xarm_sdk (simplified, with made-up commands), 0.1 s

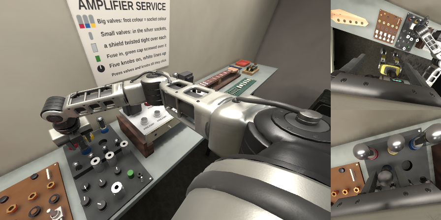R 567 -76 76, 26 -2 -97, -9 -100 0, 48. L 373 155 578, 0 0 -100, 0 -100 0, 110. Base. Head -48 38. Camera 98 -64 497, 53 -59 -61, -74 -67 0
right.set_servo_cartesian([567.2, -76.3, 75.7, 180.0, -15.0, -5.3])
right.set_gripper_position(367)
left.set_servo_cartesian([373.4, 154.8, 577.9, 179.9, -0.1, 0.1])
left.set_gripper_position(850)
base.move(0.0, 0.0, 0.0)
head.move(-47.9, 37.9)

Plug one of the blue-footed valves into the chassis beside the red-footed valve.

right.set_servo_cartesian([566.8, -76.7, 75.8, 180.0, -15.0, -5.3])
right.set_gripper_position(58)
left.set_servo_cartesian([373.3, 154.8, 577.9, 179.9, -0.1, 0.1])
base.move(-0.1, 0.0, 0.0)
